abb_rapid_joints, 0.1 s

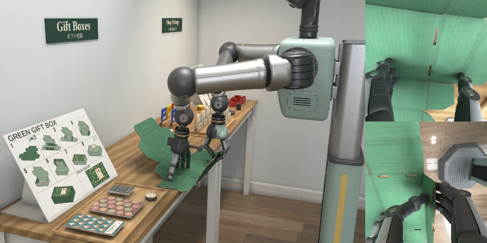R joints 92 20 -114 118 -68 -12 5, 392 -70 824, 4 0 -100, -100 -1 -4, 6, tips 0 -7 139, 23 17 145, 0 17 145, -23 16 144. L joints 84 23 -108 98 -68 -14 73, 510 87 798, 12 -2 -99, 0 100 -2, 126, tips 0 76 145, 23 -75 146, 0 -74 147, -23 -74 146. Torso joints 732. Base. Camera -15 1545 1408, 32 -91 -25, -94 -33 2
T_ROB_R: MoveAbsJ [91.5,20.1,-114.4,118.0,-68.2,-12.0,5.3], vmax, fine, tool0;
T_ROB_R: g_MoveTo 6.2;
T_ROB_R: Set_thumb [0.0,-7.2,138.8];
T_ROB_R: Set_index [23.0,17.3,144.9];
T_ROB_R: Set_middle [0.0,16.7,144.7];
T_ROB_R: Set_ring [-23.0,16.3,144.3];
T_ROB_L: MoveAbsJ [84.1,23.4,-107.9,97.5,-67.6,-14.2,73.2], vmax, fine, tool0;
T_ROB_L: g_MoveTo 126.1;
T_ROB_L: Set_thumb [0.0,75.7,145.0];
T_ROB_L: Set_index [23.0,-75.0,145.9];
T_ROB_L: Set_middle [0.0,-73.8,146.6];
T_ROB_L: Set_ring [-23.0,-74.1,146.2];
Set_torso [732.3];
Set_base [0.0,0.0,0.0];

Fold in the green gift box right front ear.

T_ROB_R: MoveAbsJ [93.4,23.0,-114.4,120.5,-68.5,-11.2,4.9], vmax, fine, tool0;
T_ROB_R: g_MoveTo 3.9;
T_ROB_R: Set_thumb [0.0,-5.4,137.5];
T_ROB_R: Set_index [23.0,15.4,143.8];
T_ROB_R: Set_middle [0.0,15.5,144.2];
T_ROB_R: Set_ring [-23.0,15.4,144.0];
T_ROB_L: MoveAbsJ [83.0,23.8,-108.6,97.0,-65.9,-15.0,71.7], vmax, fine, tool0;
T_ROB_L: g_MoveTo 117.1;
T_ROB_L: Set_thumb [0.0,64.1,149.1];
T_ROB_L: Set_index [23.0,-60.7,151.1];
T_ROB_L: Set_middle [0.0,-73.7,146.7];
T_ROB_L: Set_ring [-23.0,-73.3,145.9];
Set_torso [733.8];
Set_base [0.0,-0.1,0.0];
